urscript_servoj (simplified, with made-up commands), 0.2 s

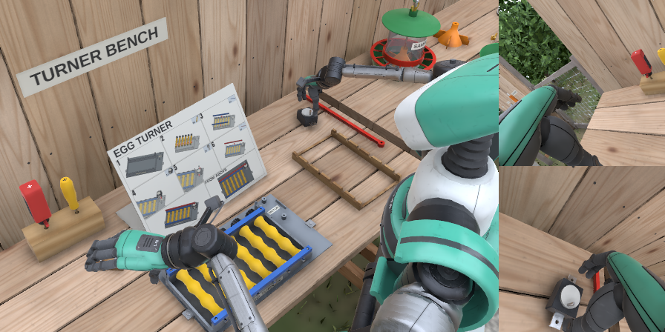R joints -3 75 -7 84 45 -52 54, 439 -619 71, -1 -1 -100, 71 -71 0, 74, tips 15 2 124, 24 91 125, 6 92 125, -10 40 66, -21 39 60. L joints 102 78 -97 124 -144 61 -109, 536 303 321, 42 8 -90, -89 -15 -43, 96, tips 15 12 123, 21 -106 124, 4 -106 125, -13 -107 122, -28 -104 102. Torso joints 357. Base. Camera 127 743 1123, 26 -67 -70, -93 -37 1
right: servoj([-0.0522, 1.3044, -0.1226, 1.4614, 0.7889, -0.9025, 0.9444])
right: rq_move(59)
right: set_thumb([0.015, 0.002, 0.124])
right: set_index([0.024, 0.091, 0.125])
right: set_middle([0.006, 0.092, 0.125])
right: set_ring([-0.010, 0.040, 0.066])
right: set_little([-0.021, 0.039, 0.060])
left: servoj([1.7789, 1.3567, -1.6910, 2.1575, -2.5091, 1.0659, -1.9042])
left: rq_move(0)
left: set_thumb([0.015, 0.012, 0.123])
left: set_index([0.021, -0.106, 0.124])
left: set_middle([0.004, -0.106, 0.125])
left: set_ring([-0.013, -0.107, 0.122])
left: set_little([-0.028, -0.104, 0.102])
set_torso([0.357])
set_base([0.000, 0.000, 0.0000])

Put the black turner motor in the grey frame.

right: servoj([0.0033, 1.2398, -0.1725, 1.4015, 0.7644, -0.8532, 0.8704])
right: rq_move(58)
set_base([0.000, 0.000, -0.0002])
